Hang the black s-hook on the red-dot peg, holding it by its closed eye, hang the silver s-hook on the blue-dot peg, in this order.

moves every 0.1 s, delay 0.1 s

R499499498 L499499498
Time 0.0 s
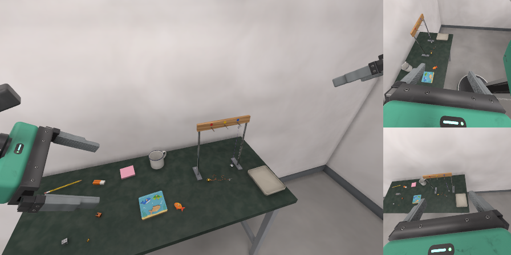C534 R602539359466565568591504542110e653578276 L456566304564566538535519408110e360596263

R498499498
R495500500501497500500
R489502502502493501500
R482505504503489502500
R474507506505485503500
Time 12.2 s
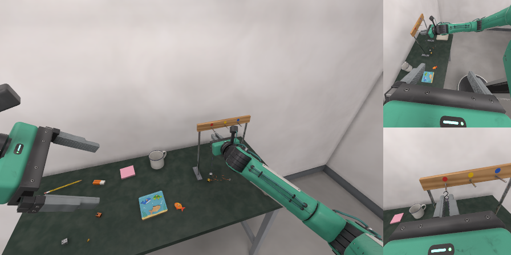C534 R527622412472521594596499529010e610632299 L457566304564567538535519408110e361596263

R500499499500500500497
R500499499500500500497
R500499499500500500497
R500499499500500500497
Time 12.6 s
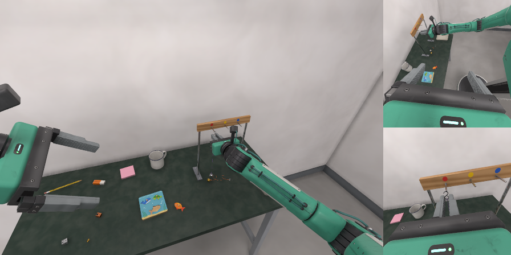C534 R527622412472521594596499529010e610632299 L457566304564567538535519408110e361596263

R500498499501500500497
R500498499501500500497
hold
R501499500500500500497
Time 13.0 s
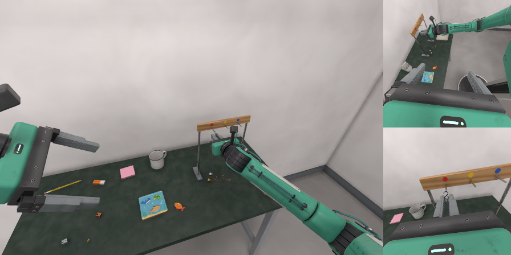C534 R527622412472520594596499529010e610632299 L457566304564567538535519408110e361596263

R501499499500500500497
R500499499500500500497
R500499499500500500497
R500499499500500500497
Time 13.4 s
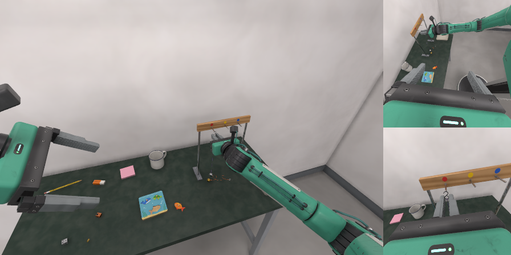C534 R527622412472520594596499529010e610632299 L457566304564567538535519408110e361596263

R500499498500500500497
R500498498500500500497
R500498499500500500497
R500499499500500500497
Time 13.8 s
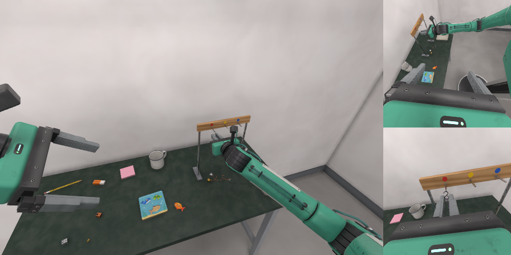C534 R527622412472521594596499529010e611632299 L457566304564567538535519408110e361596263

R500499499500500500497
R500499499500500500497
R500498501500500500497
R500499503500500500497
R499499504501500500497
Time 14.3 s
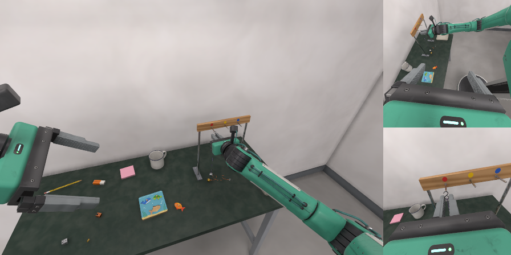C534 R527622412472521594596499529010e610631300 L457566304564567538535519408110e361596263

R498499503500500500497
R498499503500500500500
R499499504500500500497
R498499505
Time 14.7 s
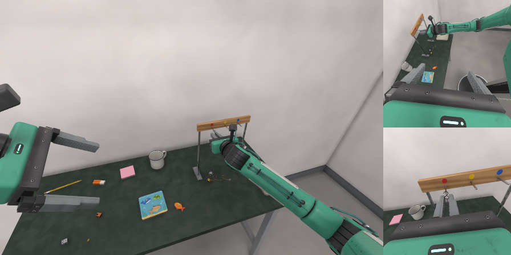C534 R526622414472521594596499529010e609631301 L457566304564567538535519408110e361596263

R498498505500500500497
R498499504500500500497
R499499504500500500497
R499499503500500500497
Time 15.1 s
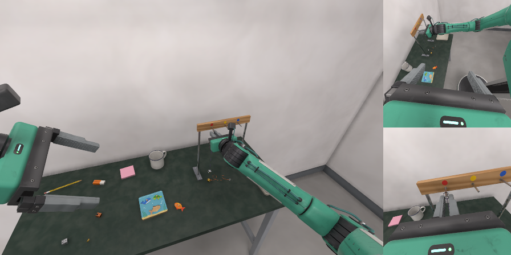C534 R525622417472521594596499529010e608631303 L457566304564567538535519408110e361596263

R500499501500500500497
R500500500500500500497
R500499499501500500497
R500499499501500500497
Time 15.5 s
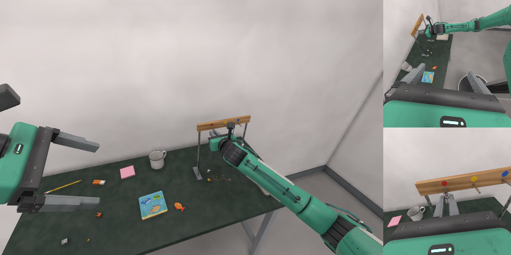C534 R525623418472521594596499529010e607631304 L457566304564567538535519408110e361596263

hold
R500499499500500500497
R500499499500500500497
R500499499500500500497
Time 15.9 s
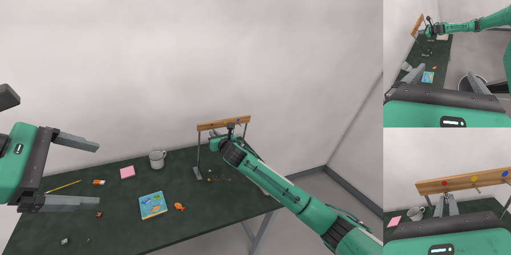C534 R525623418472520594596499529010e607631303 L457566304564566538535519408110e361596263

R500499499500500500497
R500499499500500500497
R500499499500500500497
R500499498500500500497
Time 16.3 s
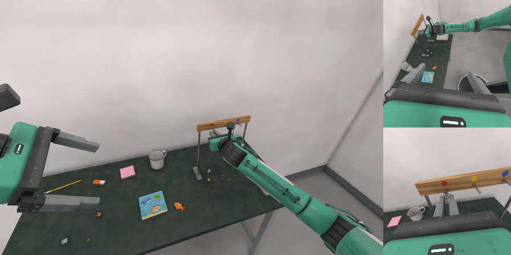C534 R525623418472520594596499529010e607631303 L457566304564566538535519408110e361596263

R500499498500500500497
hold
hold
R500499499500500500497
